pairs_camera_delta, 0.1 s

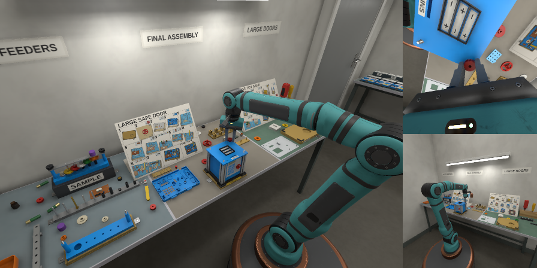R 148 24 1037, -1 83 56, -96 -16 23, 24. Base. Camera 771, 1 -83 -56

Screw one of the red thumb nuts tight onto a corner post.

position x=+0 y=+0 z=+0 rotation rx=+0.0 ry=+28.1 rz=+19.5 grip=-24
